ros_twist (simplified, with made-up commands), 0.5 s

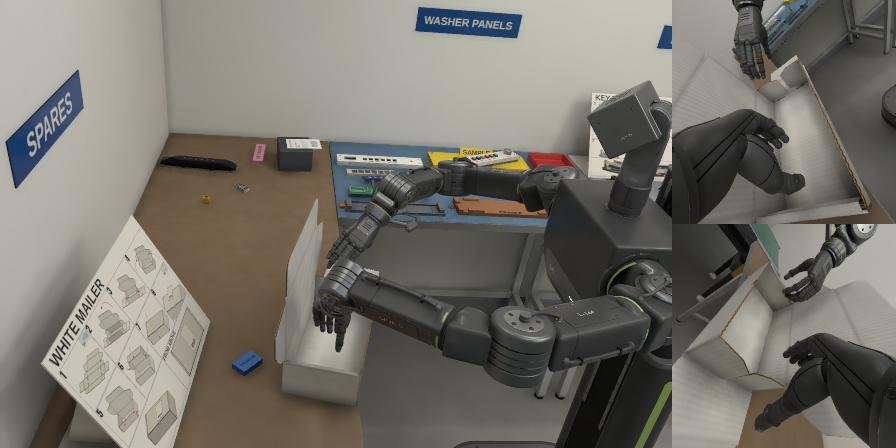R 555 -161 915, 39 -9 -92, 48 87 12, 80, tips 13 -7 104, 18 86 105, 4 86 105, -11 90 103, -24 88 86. L 594 89 913, -1 9 -100, -6 99 9, 45, tips 13 -11 104, 18 -68 106, 3 -68 106, -11 -68 102, -23 -71 91. Base. Camera 715 996 1709, -9 -85 -51, -99 6 8

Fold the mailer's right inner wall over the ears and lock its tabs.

right_twist: {linear: {x: -0.025, y: -0.181, z: -0.001}, angular: {x: 0.71, y: -0.02, z: -0.04}}
right_gripper: {position: 0.080}
right_thumb: {thumb_x: 0.000, thumb_y: 0.000, thumb_z: 0.000}
right_index: {index_x: 0.000, index_y: 0.000, index_z: 0.000}
right_middle: {middle_x: 0.000, middle_y: 0.000, middle_z: 0.000}
right_ring: {ring_x: 0.000, ring_y: -0.007, ring_z: 0.000}
right_little: {little_x: 0.000, little_y: -0.005, little_z: 0.003}
left_twist: {linear: {x: -0.004, y: -0.053, z: -0.156}, angular: {x: 0.05, y: 0.00, z: 0.14}}
left_gripper: {position: 0.045}
left_thumb: {thumb_x: 0.000, thumb_y: 0.000, thumb_z: 0.000}
left_index: {index_x: 0.000, index_y: 0.000, index_z: 0.000}
left_middle: {middle_x: 0.001, middle_y: 0.001, middle_z: -0.003}
left_ring: {ring_x: 0.000, ring_y: 0.000, ring_z: 0.000}
left_little: {little_x: 0.000, little_y: 0.000, little_z: 0.000}
cmd_vel: {linear: {x: 0.000, y: 0.000}, angular: {z: 0.000}}
